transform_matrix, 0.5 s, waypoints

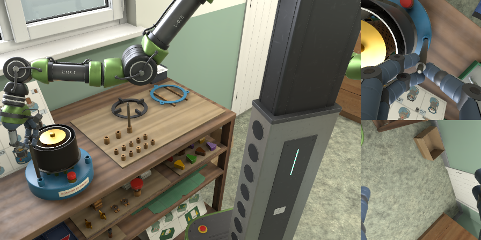R 211 -215 227, 55 3 -84, 84 5 55, 126, tips 0 -75 146, 12 74 147, -12 74 147. L 96 809 242, 5 -9 -99, -79 60 -9, 0, tips 0 11 145, 12 -10 147, -12 -1 144. Base. Camera -818 644 909, 77 -29 -57, -33 -94 3
right matrix: -0.054 0.836 0.546 0.211 0.999 0.047 0.027 -0.215 -0.003 0.547 -0.837 0.227; gripper: 0.126; thumb: 0.000 -0.075 0.146; index: 0.012 0.074 0.147; middle: -0.012 0.074 0.147
left matrix: -0.609 -0.792 0.051 0.096 -0.792 0.604 -0.086 0.809 0.038 -0.093 -0.995 0.242; gripper: 0.000; thumb: 0.000 0.011 0.145; index: 0.012 -0.010 0.147; middle: -0.012 -0.001 0.144
base: 0.000 0.000 0.000

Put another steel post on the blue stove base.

right matrix: -0.054 0.836 0.546 0.211 0.999 0.047 0.028 -0.214 -0.002 0.547 -0.837 0.227
left matrix: -0.609 -0.792 0.051 0.098 -0.792 0.604 -0.087 0.808 0.038 -0.093 -0.995 0.236; thumb: 0.000 0.004 0.141; index: 0.012 0.002 0.141
